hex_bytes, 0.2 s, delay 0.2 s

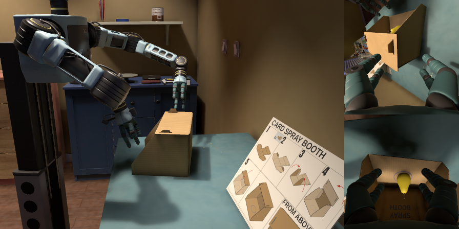R -161 442 1162, 36 93 1, -3 0 100, 80, tips 19 -48 131, 19 48 131, -19 47 131, -19 -48 131. L 30 338 1369, -7 71 -70, 8 71 70, 83, tips 19 50 131, 19 -49 131, -19 -49 131, -19 49 131. Base. Camera 552, 0 28 96, 100 1 0

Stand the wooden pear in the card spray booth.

8008008008038127FA493800800800800800800800800800800800800800800800800800800421800800800800800800800800800800800800800800800
